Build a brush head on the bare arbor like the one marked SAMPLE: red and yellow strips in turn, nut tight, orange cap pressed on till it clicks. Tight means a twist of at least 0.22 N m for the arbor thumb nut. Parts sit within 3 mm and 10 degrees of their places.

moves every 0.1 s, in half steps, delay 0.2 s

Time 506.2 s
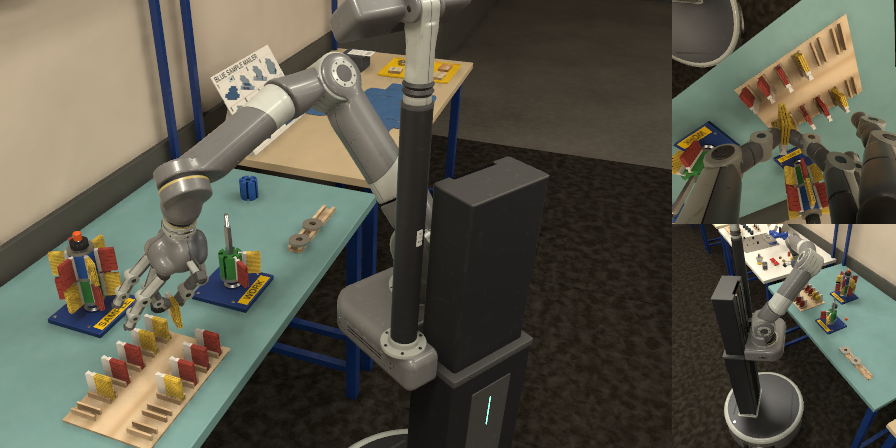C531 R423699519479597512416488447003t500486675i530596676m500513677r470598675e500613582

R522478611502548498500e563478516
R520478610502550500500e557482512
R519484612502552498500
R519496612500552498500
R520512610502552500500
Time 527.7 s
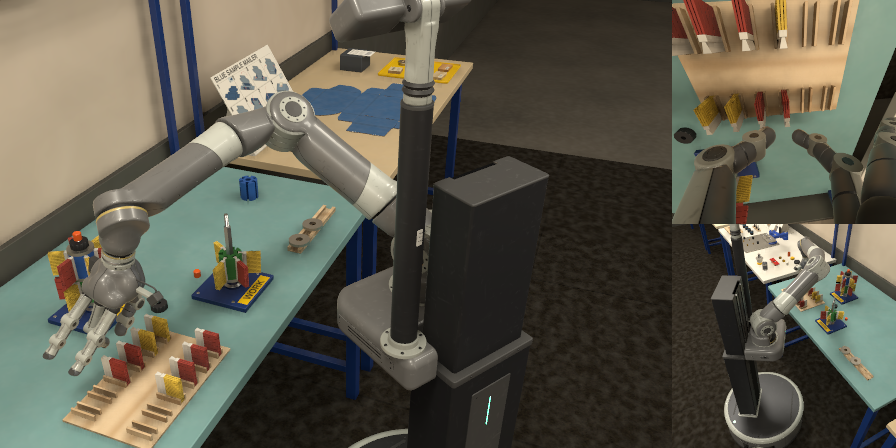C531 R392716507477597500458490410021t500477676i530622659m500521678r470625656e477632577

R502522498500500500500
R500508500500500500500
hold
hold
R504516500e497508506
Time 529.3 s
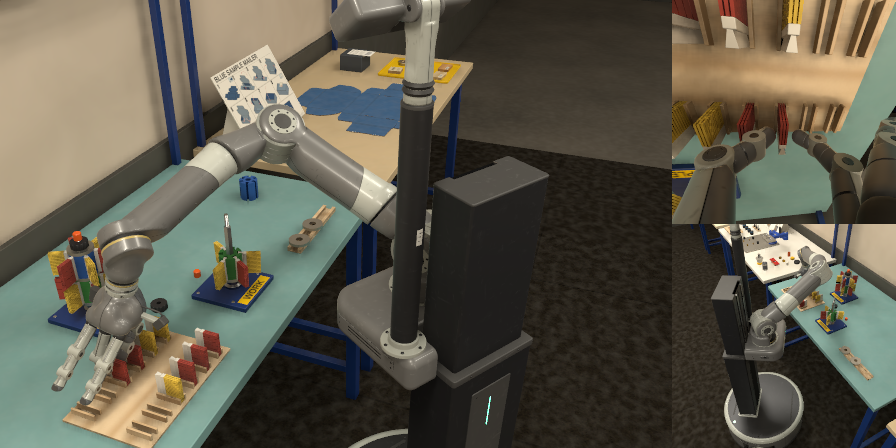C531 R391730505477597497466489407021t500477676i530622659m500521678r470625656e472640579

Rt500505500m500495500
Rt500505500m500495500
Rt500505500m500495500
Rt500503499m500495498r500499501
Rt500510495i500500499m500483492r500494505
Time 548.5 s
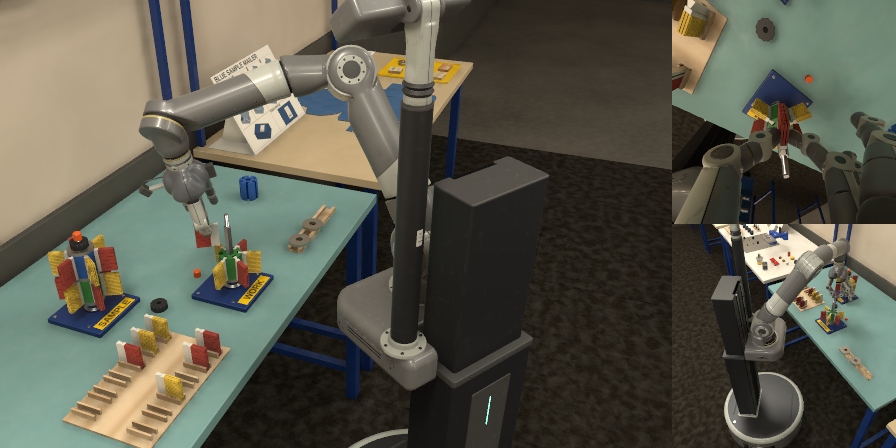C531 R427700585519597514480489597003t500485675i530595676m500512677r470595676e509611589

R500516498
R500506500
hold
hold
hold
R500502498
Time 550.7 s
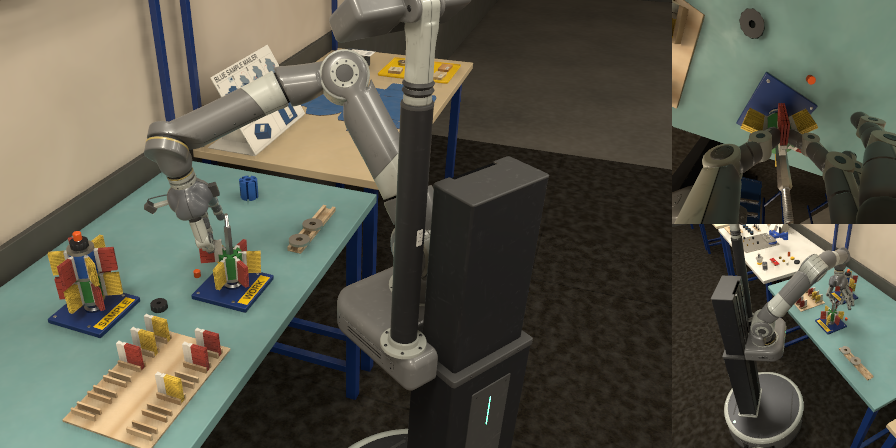C531 R427710585519597515482488598003t500485675i530595676m500512677r470595676e507614592

R500512500
R500512500
R500512500
R500512500
R500512500
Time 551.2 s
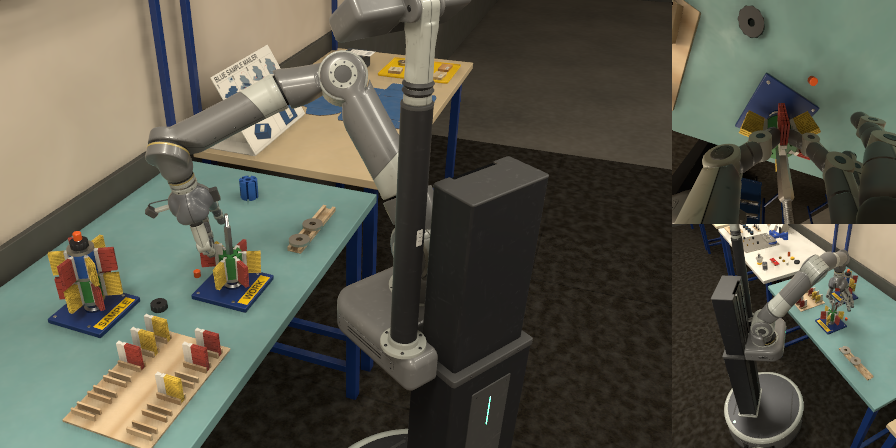C531 R427713585519597515482488598003t500485675i530595676m500512677r470595676e506615593

R500512500
R500512500
R502512500
R502512500e499506508
R500512500
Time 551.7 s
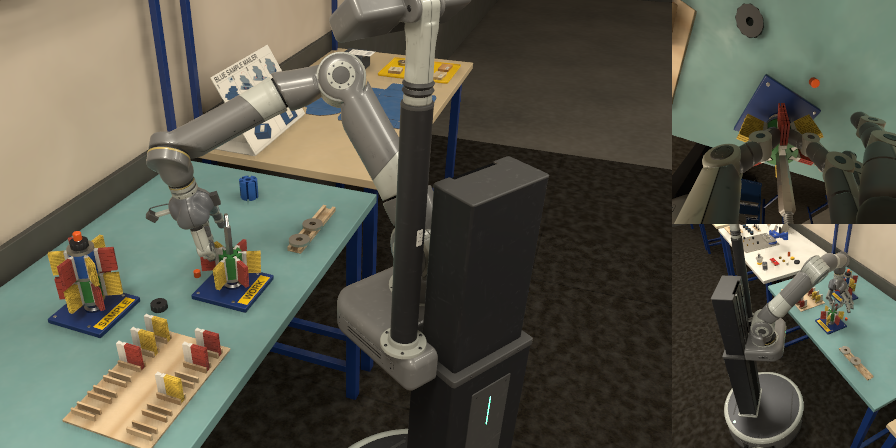C531 R427716585519597515482488598003t500485675i530595676m500512677r470595676e505616593

R500512500
R500512500
R500510500
hold
R500504500
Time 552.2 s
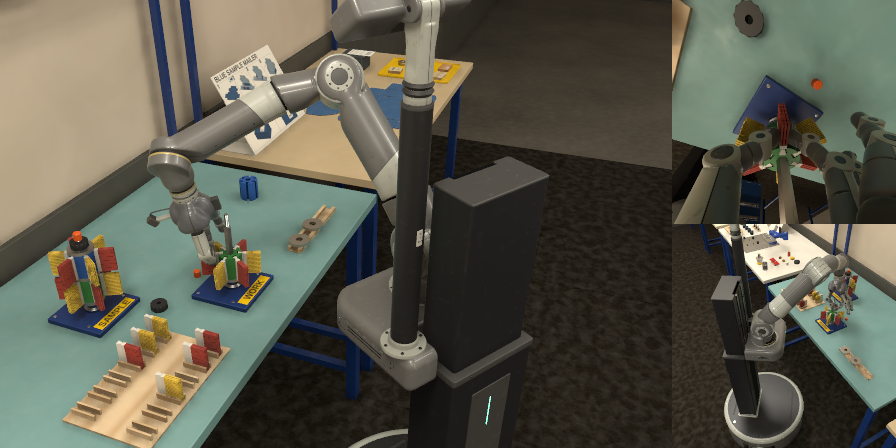C531 R427719585519597515482488598003t500485675i530595676m500512677r470595676e504617595

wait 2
Rt500515493i500499501m500478489
R502504500t500505498i500499500m500492497
Rt500499500i500500499m500501500
R500502500t500498500i500501500m500502500
R500502500500502500500t500497500i500501500m500503500
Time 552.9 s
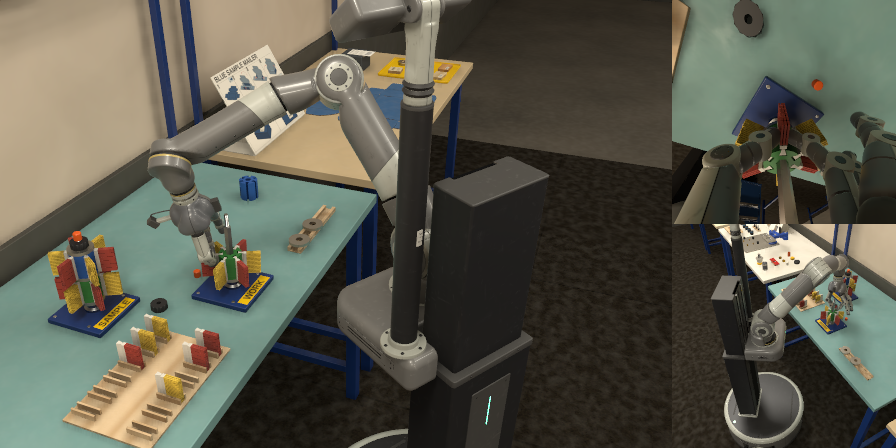C531 R427720585519597515482488598005t500484675i530594676m500513677r470595676e504618595

R500498500t500496500m500503500
R496482500t500487500i500514493m500513500r500514492
R494464499t500480500i500517491m500520500r500517491
R494444501500496500500t500475500i500516490m500526500r500517490
R493428505500494500500t500479500i500515489m500521500r500515490e516480483
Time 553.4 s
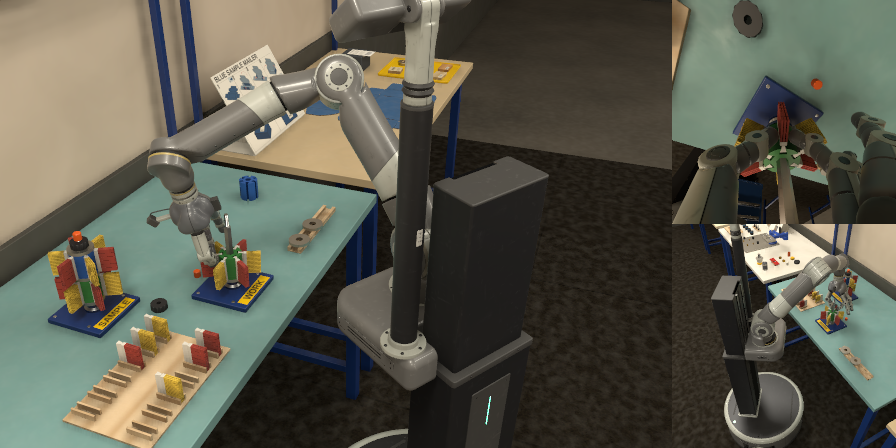C531 R427718585519597515483488598016t500479676i530599674m500518678r470598675e505617594

R497410514498490498500i500513490r500513490e520478482
R502398524498484498500e527472474
R511398531498478498500i500505496r500505495e533472475
R521410536498474496500e536474479
R532442543498472496500e540476486
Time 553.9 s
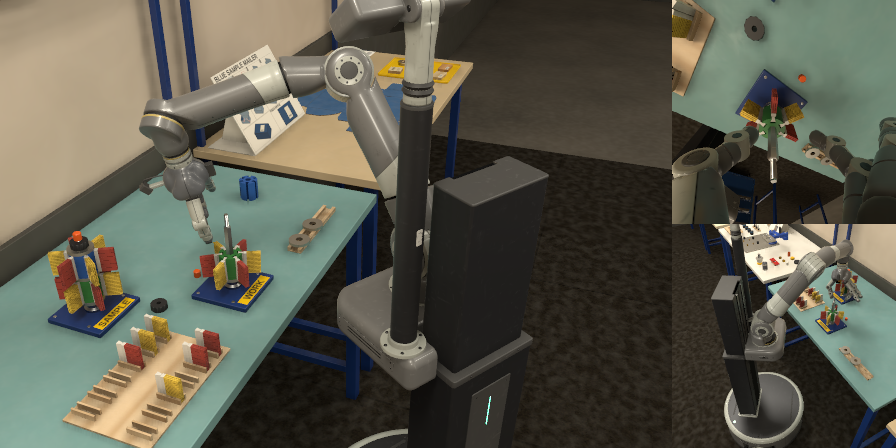C531 R425696588517597516474489596069t500453676i530623659m500545678r470622659e510611589

R542474548498472496500e547478490
R557508556500468496500r500501500e557478495
R570534563501464494500
R576554566499464494500
R574564563498464496500
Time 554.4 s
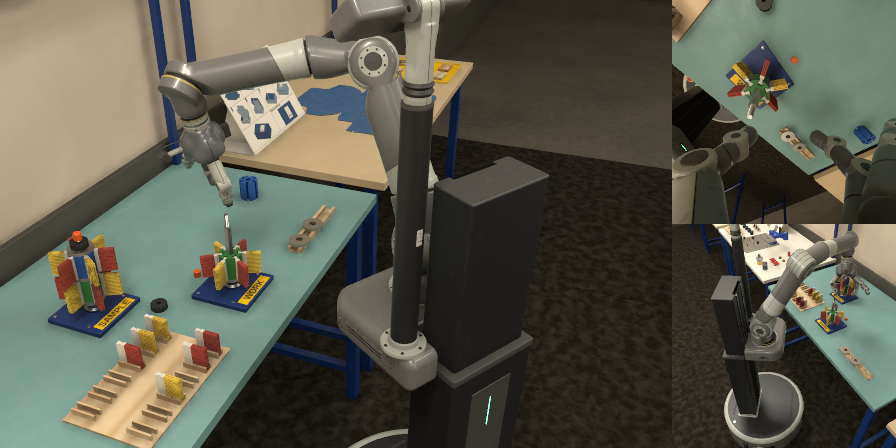C531 R435682600515597519448491585071t500452676i530625657m500546678r470625656e524604586

R572570561498466496500e554490499
R571574559498468496500e547498509
R567580559500470498500e541502514
R565582556500474498500
R563582554500476498500
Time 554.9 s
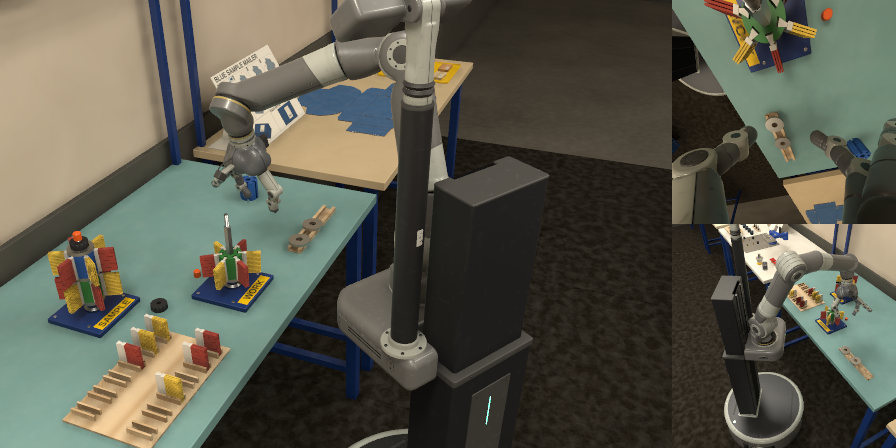C531 R456700618512597522422495562071t500452676i530625657m500546678r470625657e539601586

R559584554500476498500
R554580547500478498500
R547574539502482498500e519518534
R530558523502490498500
R511542509500496500500
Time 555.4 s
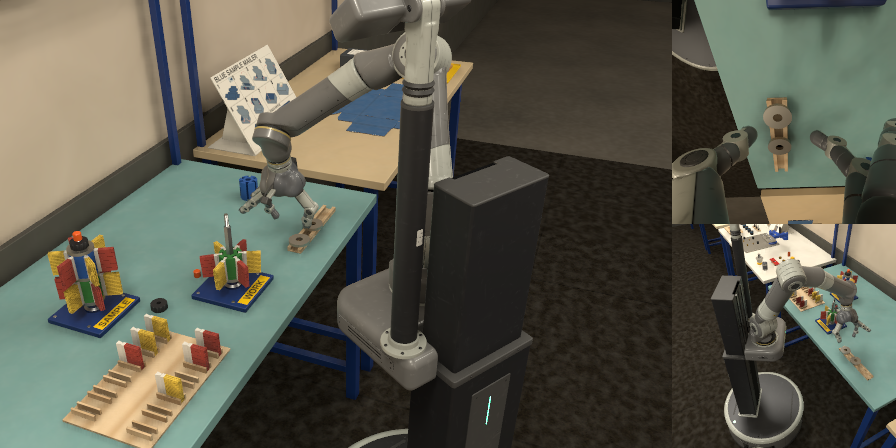C531 R473723633508597524409498542071t500452676i530625657m500546678r470625657e547604594

R502522502
hold
R502502500
R500502500
R498504502
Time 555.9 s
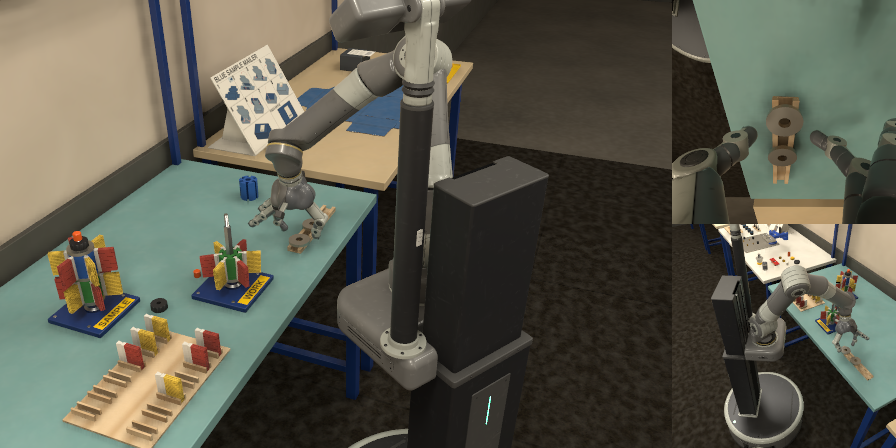C531 R477732637508597525407498537071t500452676i530625657m500546678r470625657e548607599

R496518500
R494532499
R494536499
R498532500
R500520498
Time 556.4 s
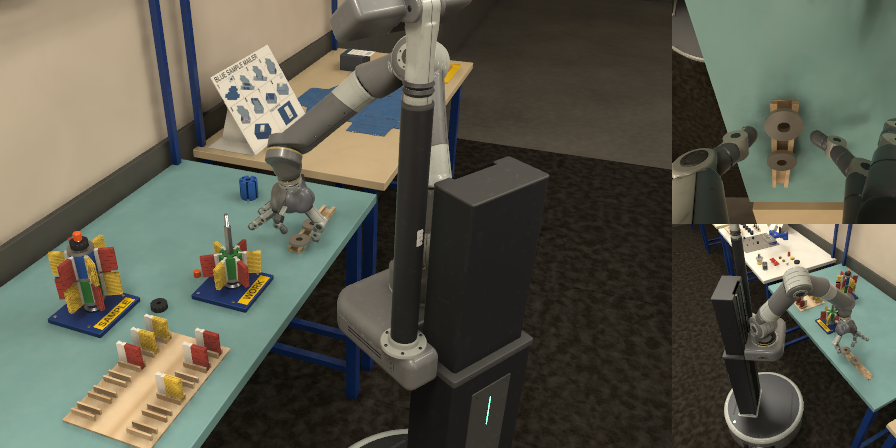C531 R476737637508597525407498537071t500452676i530625657m500546678r470625657e546609603

hold
hold
hold
Rt500505500m500495500
hold
Rt500505500m500495500
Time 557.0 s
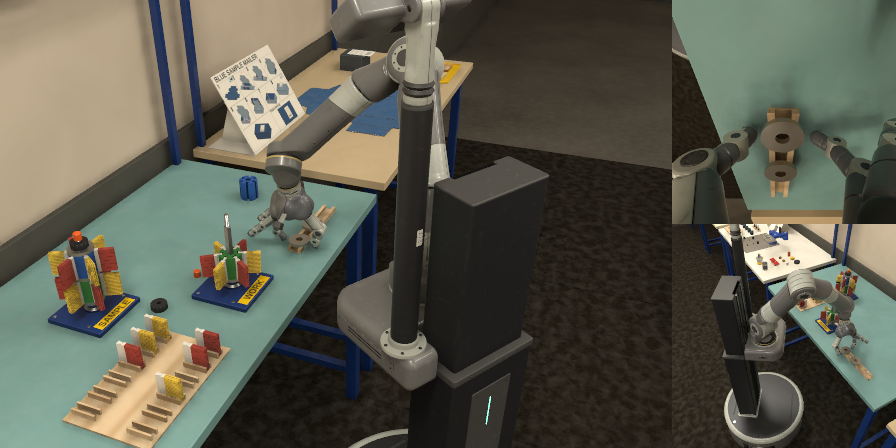C531 R476740636508597525407498537071t500452676i530625657m500546678r470625657e545610604

Rt500505500m500495500
Rt500505500m500495500
Rt500505500m500495500
Rt500505500m500495500
Rt500502500
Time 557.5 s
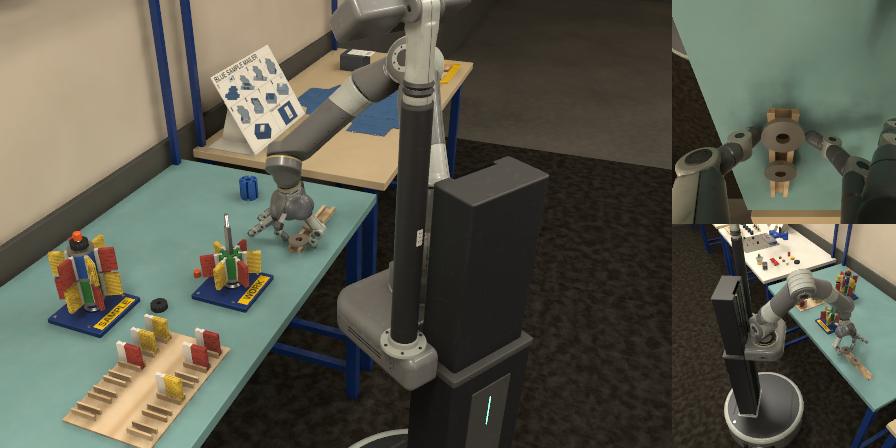C531 R476740636508597525407498537056t500459676i530625657m500538678r470625657e545610604

Rt500507498i500497503m500488497r500497503
Rt500513497i500493506m500480495r500493506
R500494500t500515496i500491508m500478494r500491508
R500480498t500516496i500492506m500477494r500492506
R493462489i500492506r500492506e510482475
R480446474t500515497i500493505r500493505e507478465
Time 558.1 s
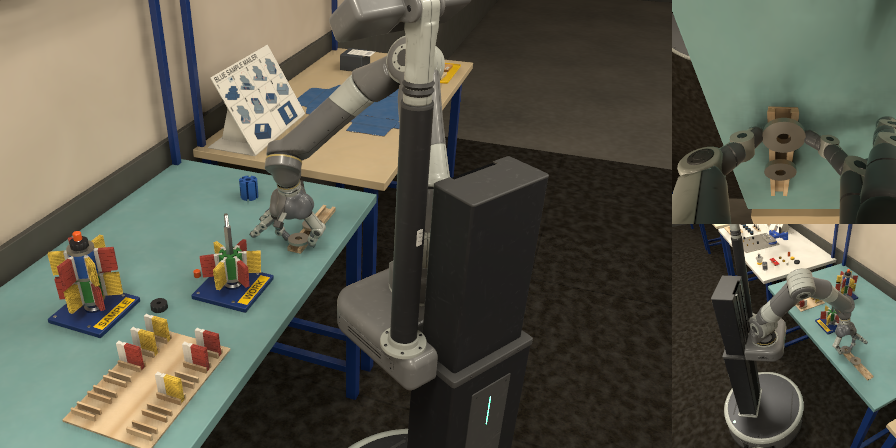C531 R476739636508597525407498537052t500461675i530618663m500536678r470618663e545610604

R470432461e500472454
R461422450e497470445
R455416441e493472445
R454416439e491476447
R454416439e489480449
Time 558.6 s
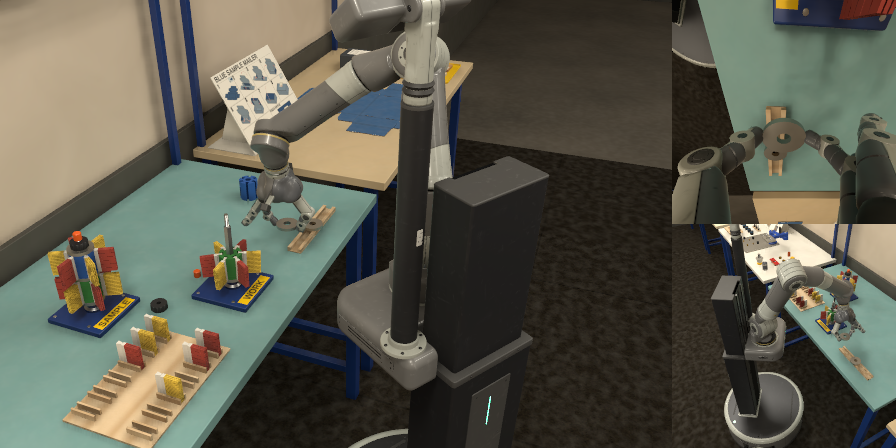C531 R468720627507596525407497537052t500461675i530606672m500536678r470606672e546603593

R454418439500500498500e488484455
R452418437e484486460
R450420435e481490468
R448424433i500502499r500502499e478494478
R446428431e471500487
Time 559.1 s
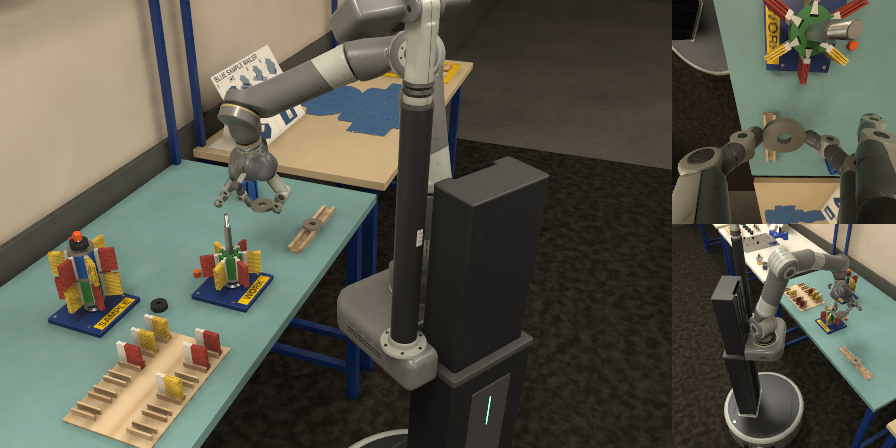C531 R455696609507596526407497537052t500461675i530606672m500536678r470606672e543598579

R448444433e466504501
R452470439
R461496450
R471520463
R484532478
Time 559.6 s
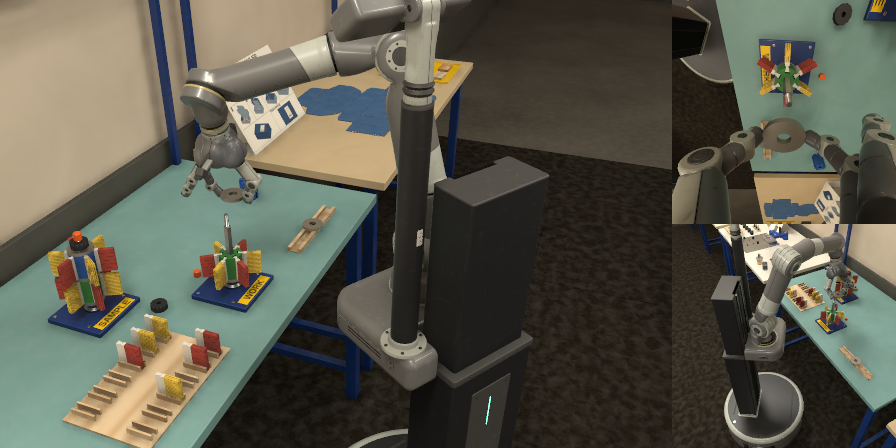C531 R441681591508596525407498537052t500461675i530608670m500536678r470608670e534598577

R493532491
R498522498
hold
R502504500
hold
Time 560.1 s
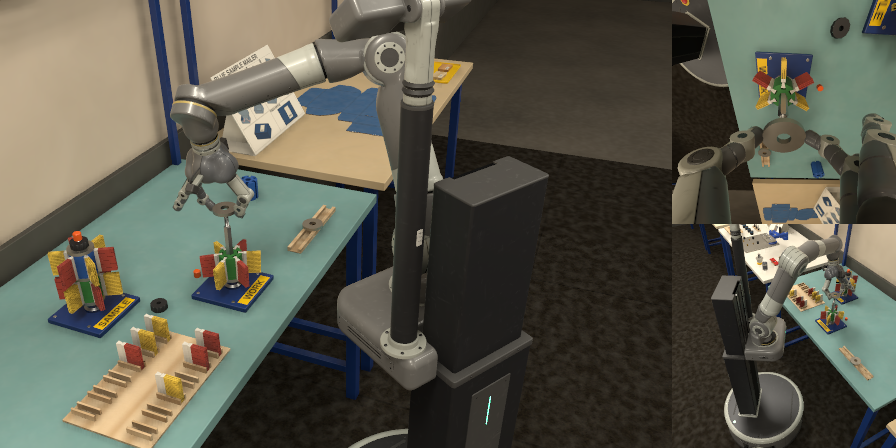C531 R438688587508596525407498537052t500461675i530608670m500536678r470608670e528601580

hold
R502516500498498502500
R502530498
R502540498e494508518
R500544498
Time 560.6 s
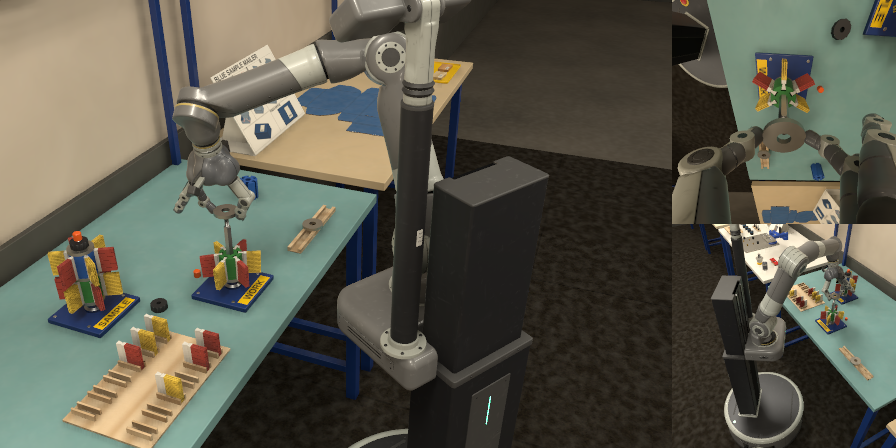C531 R438690587507597525407498536052t500461675i530608670m500536678r470608670e529601581

R500538500
R500528500
R500522500
R500524500
R500536500
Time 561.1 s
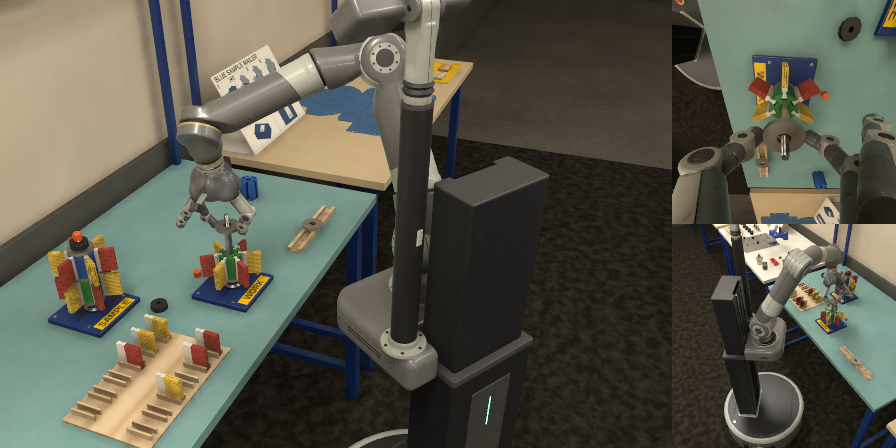C531 R438699587507597525407498536052t500461675i530608670m500536678r470608670e526603585

R502550500
R500556500e484516523
R500554500e484516523
R500542500e489512515
R500528498
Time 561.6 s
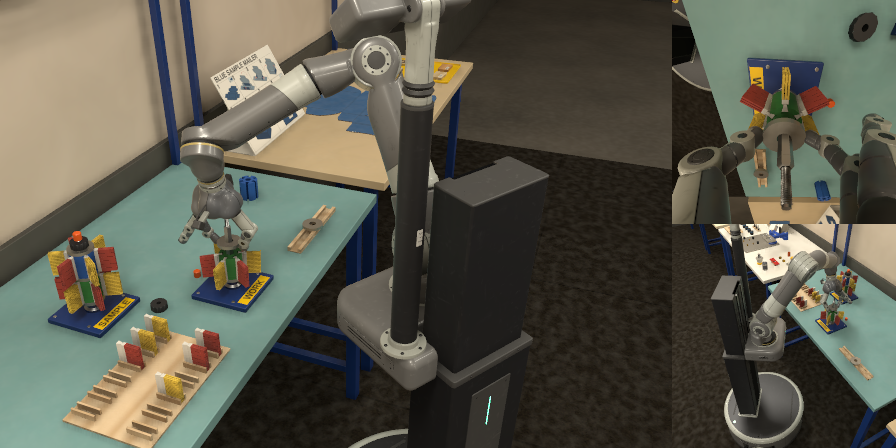C531 R438713587508597525407498536052t500461675i530608670m500536678r470608670e521607590

R502514498
hold
hold
R500502500t500511498m500482496
Rt500504499m500494499
Rt500499500m500501500
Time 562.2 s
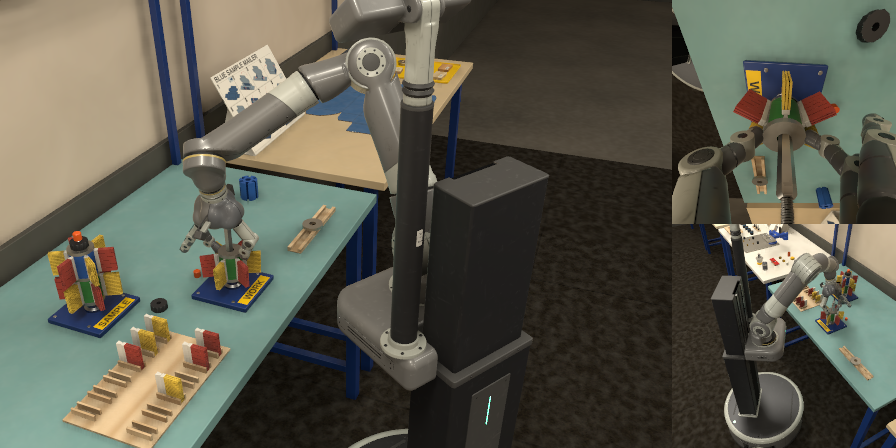C531 R439716587507597525407498536053t500461676i530608670m500537678r470608670e520608592

R500502500t500498500m500502500
Rt500497500m500503500
R500498500t500496500m500503500
R500482500t500492500i500508494m500507500r500508494
R502468504i500512491r500512491
R508468521500496500500i500512490r500512490
R516476546500490500500i500509493r500509493
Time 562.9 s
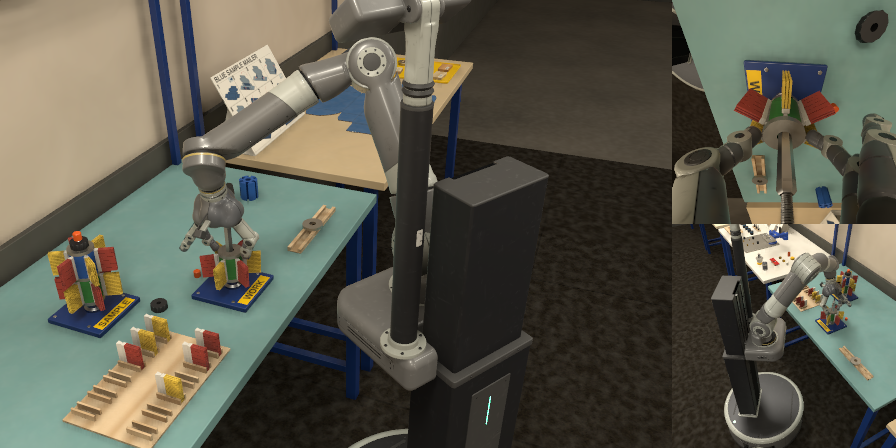C531 R438714587507597525407498536062t500456676i530609670m500542678r470609670e521607591

R523482577500486500500i500506495r500506495e544490506
R527486599500482500500i500504496r500504496e549494515
R527490613500482500500i500502498r500502498e546500519
R525494619502482500500i500501499r500501499e540504522
R519496618502482500500e531512529
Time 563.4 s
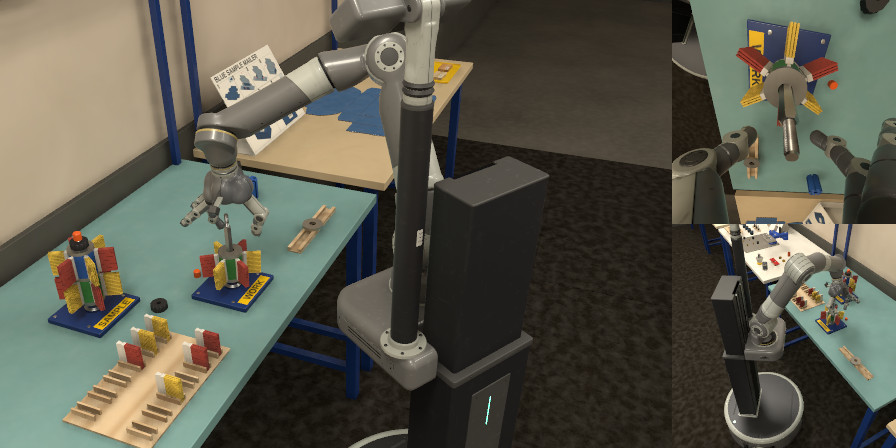C531 R443707602504597525403497526071t500451676i530624658m500546678r470624658e532604591

R513498620502484500500i500505496r500505496e523518536
R504502621502488500500e510524543
R497504620502490500500i500502498r500501498e499530548
R489508619502492500500e489538551
R481510619502494500500e479544552
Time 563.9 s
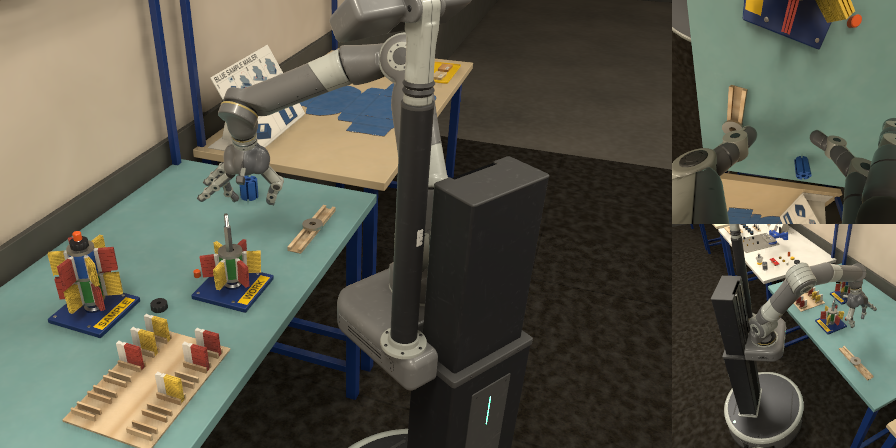C531 R447706639499597525400497509071t500451676i530625657m500546678r470625657e539611604

R473514618502496500500r500501500e469550551
R469516618502498500500r500500501e461554551
R467514615r500500501e455556546
R467514615e450562541
R471522616504498502500e450566537
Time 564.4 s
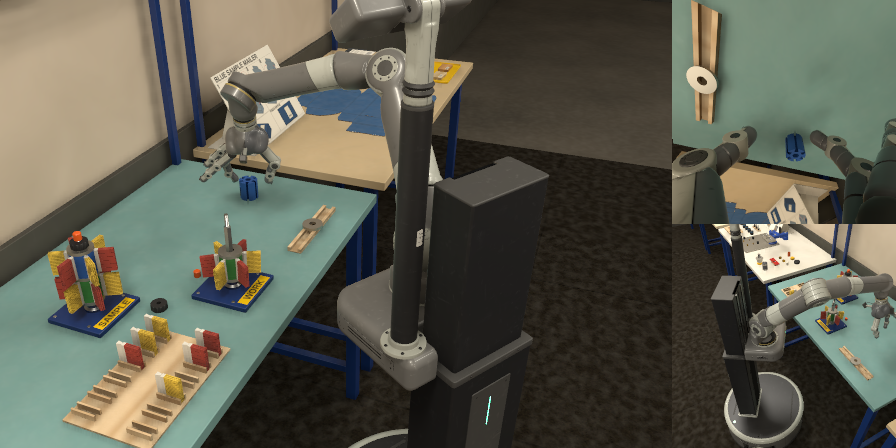C531 R442709669499597525400498504071t500451676i530625656m500546678r470626656e533622616

R477530612r500501499e448570535
R483538595e453570532
R485546571
R490548539
R495540514
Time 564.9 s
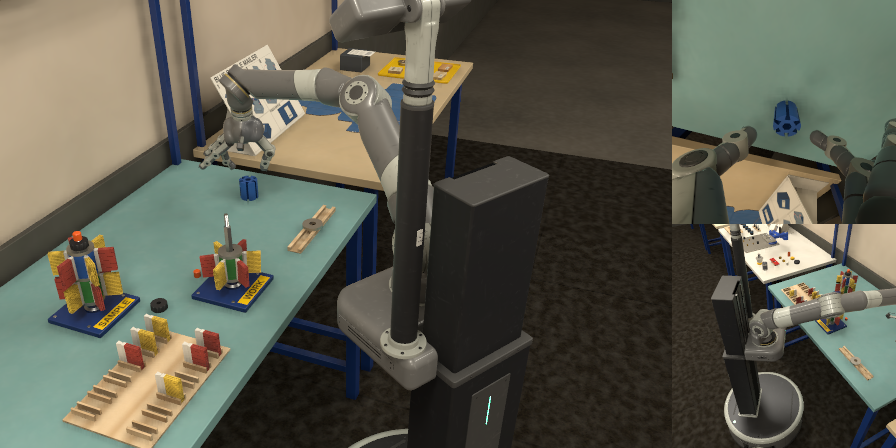C531 R435715700498597525400497503071t500451676i530625656m500546678r470623658e518642627

R496522502
R498508500
hold
R500500498500500500500
hold
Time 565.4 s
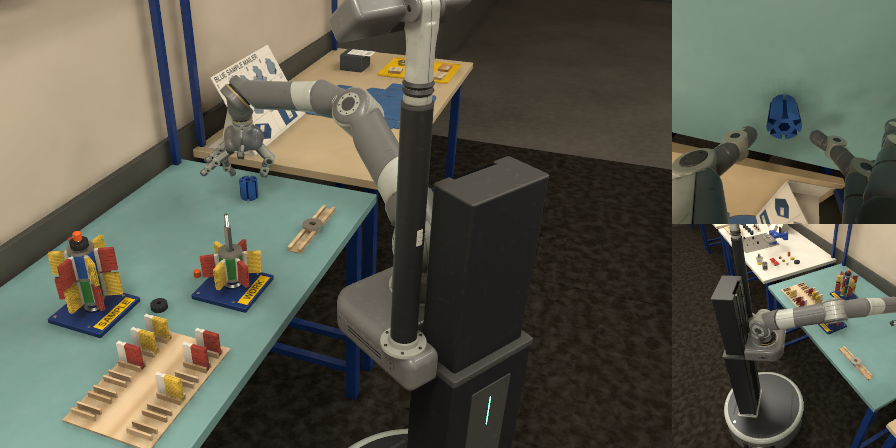C531 R434724705498597526400497503071t500451676i530625656m500546678r470623658e515649630

R498502500
hold
R500504500
R498514504
R495526508500498500500
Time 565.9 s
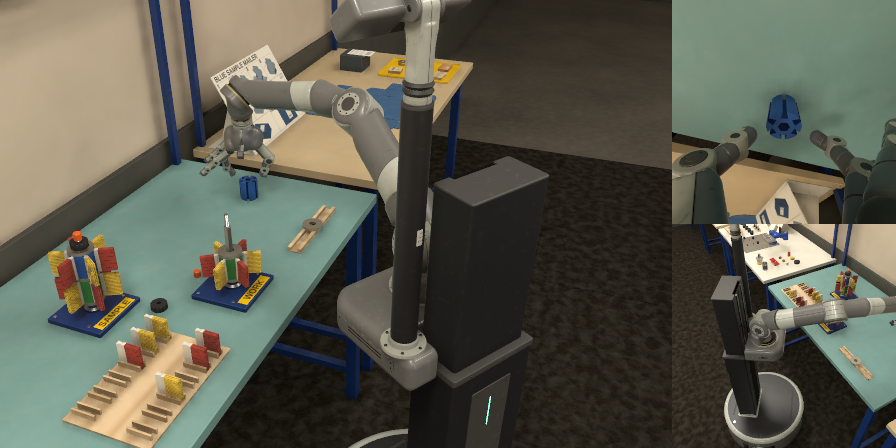C531 R434723705498597526400497503071t500451676i530625656m500546678r470623658e515649630

R495534506
R498534502
R500530498
R500526498
R502518500
